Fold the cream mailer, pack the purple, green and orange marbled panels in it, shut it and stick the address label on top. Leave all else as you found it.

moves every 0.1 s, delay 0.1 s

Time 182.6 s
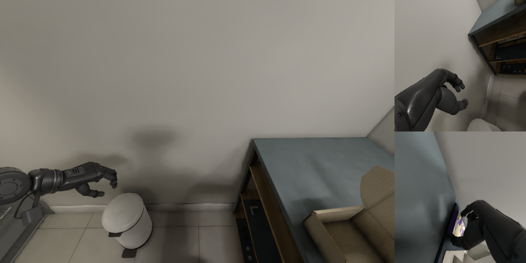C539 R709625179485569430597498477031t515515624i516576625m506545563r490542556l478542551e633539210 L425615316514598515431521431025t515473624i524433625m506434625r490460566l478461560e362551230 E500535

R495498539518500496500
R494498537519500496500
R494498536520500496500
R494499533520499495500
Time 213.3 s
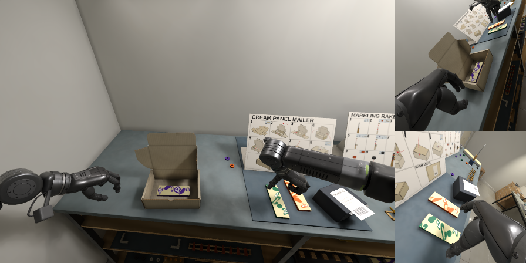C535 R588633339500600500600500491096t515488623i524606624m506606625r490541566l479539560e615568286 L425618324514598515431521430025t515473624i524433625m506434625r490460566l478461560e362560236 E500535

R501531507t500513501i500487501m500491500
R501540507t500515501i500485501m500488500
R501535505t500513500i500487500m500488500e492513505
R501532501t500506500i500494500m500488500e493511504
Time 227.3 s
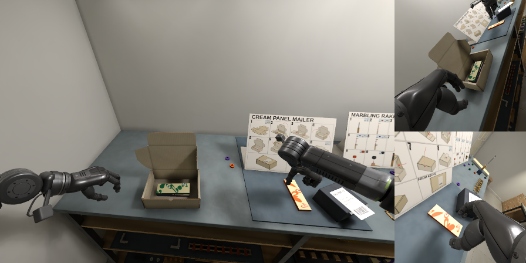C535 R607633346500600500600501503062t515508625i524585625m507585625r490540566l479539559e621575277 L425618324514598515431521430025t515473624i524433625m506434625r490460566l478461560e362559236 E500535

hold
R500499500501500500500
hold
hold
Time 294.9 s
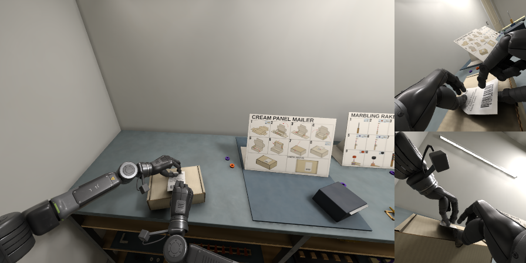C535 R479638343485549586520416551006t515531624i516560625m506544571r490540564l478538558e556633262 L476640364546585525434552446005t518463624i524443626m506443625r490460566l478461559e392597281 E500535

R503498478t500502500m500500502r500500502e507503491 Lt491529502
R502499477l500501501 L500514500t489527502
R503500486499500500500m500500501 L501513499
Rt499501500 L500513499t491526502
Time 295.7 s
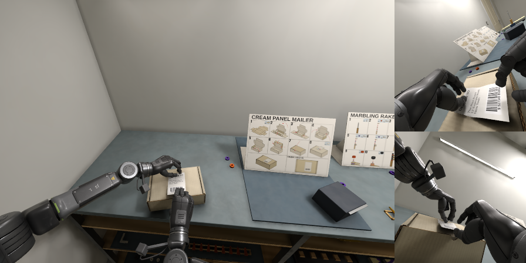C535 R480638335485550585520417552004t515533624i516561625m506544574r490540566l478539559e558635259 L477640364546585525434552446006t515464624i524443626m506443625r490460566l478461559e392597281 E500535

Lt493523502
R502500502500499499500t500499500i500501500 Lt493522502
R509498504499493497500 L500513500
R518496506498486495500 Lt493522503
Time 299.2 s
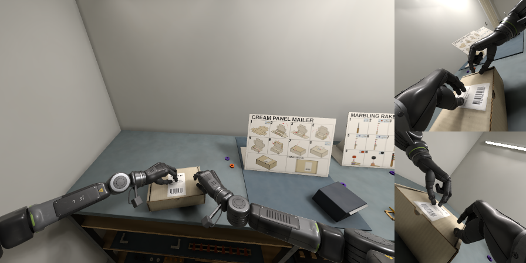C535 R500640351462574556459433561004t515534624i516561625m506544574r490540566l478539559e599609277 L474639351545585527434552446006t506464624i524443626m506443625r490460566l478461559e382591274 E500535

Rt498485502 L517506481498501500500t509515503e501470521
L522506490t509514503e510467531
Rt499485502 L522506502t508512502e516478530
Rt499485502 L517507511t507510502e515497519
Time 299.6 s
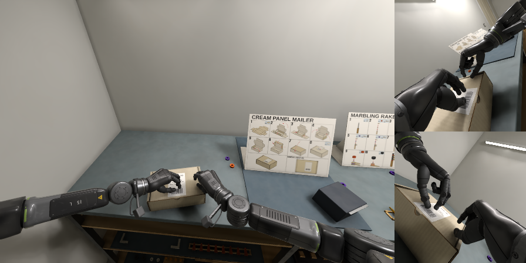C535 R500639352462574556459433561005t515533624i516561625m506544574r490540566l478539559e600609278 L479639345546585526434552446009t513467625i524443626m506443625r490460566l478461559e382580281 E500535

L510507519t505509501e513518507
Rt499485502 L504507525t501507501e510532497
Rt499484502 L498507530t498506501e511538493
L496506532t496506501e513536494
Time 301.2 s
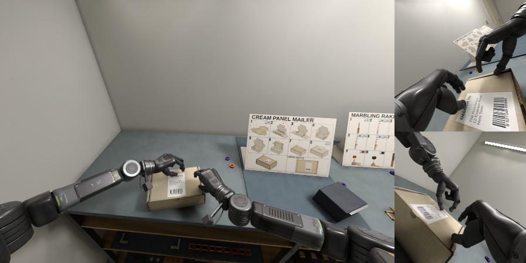C535 R501635350462574555459433562030t515512625i515571625m507544574r490540566l478539559e602606277 L478636364545586525433551445028t508478625i524435625m506435625r490460566l478461559e390590283 E500535

R545471474t500507500 L457478465499496500500t506495500
R548472473t501519502 L455478465499496500500t506490500
R548473474t502519502 L455480466499495500500i500499500
R544476476t501512500 L456481467499495500500t502497500
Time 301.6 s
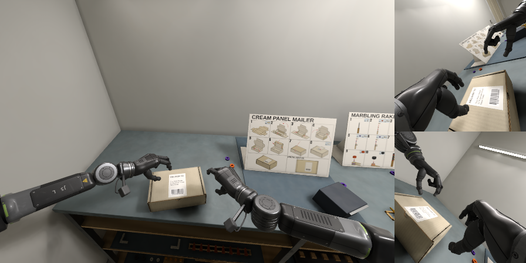C535 R517624341463574556459433562041t514505624i515577625m506544574r490540566l478539559e618595269 L462627353544586527437551441043t513484624i524426625m506426625r490460566l478461559e375579271 E500535

R529484485 L456480467499495499500
L458482469499496499500
L472489480499498500500
L488495492
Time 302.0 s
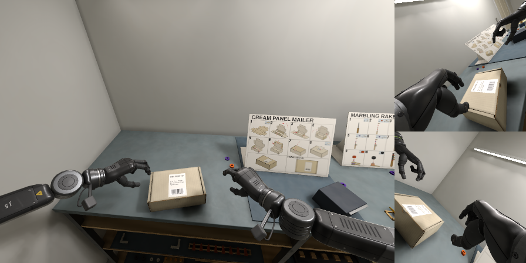C535 R529617335463574556459433562029t515517624i515577625m506544574r490540566l478539559e627585259 L445619340542586529442551437040t515481624i524426626m506426625r490460566l478461559e366571252 E500535

R500500501
hold
hold
R501499499
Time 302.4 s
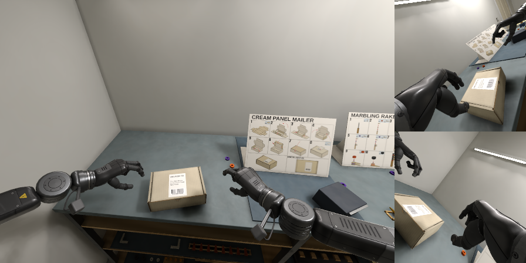C535 R529617335463574556459433562029t515517624i515577625m506544574r490540566l478539559e627585259 L442618338542586529442550436040t515481624i524426626m506426625r490460566l478461559e365569248 E500535

hold
hold
hold
hold
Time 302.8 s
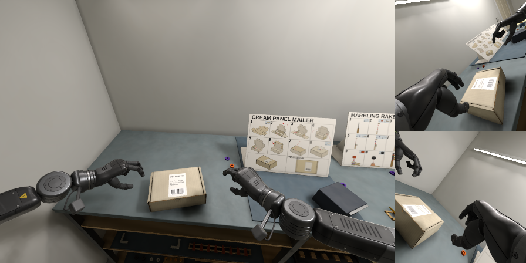C535 R529617335463574556459433562029t515517624i515577625m506544574r490540566l478539559e627585259 L442618338542586529441550436040t515481624i524426626m506426625r490460566l478461559e365569249 E500535

hold
hold
hold
hold
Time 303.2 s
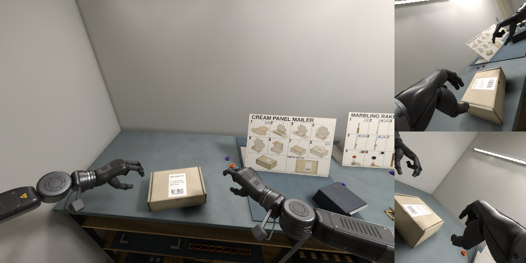C535 R529617335463574556459433562029t515517624i515577625m506544574r490540566l478539559e627585259 L442618338542586529441550436040t515481624i524426626m506426625r490460566l478461559e365569248 E500535

hold
hold
hold
hold
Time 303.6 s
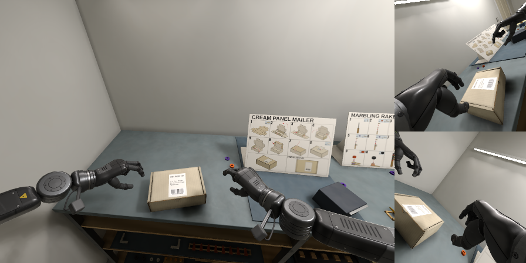C535 R529617335463574556459433562029t515517624i515577625m506544574r490540566l478539559e627585259 L442618338542586529441550436040t515481624i524426626m506426625r490460566l478461559e365569249 E500535

done
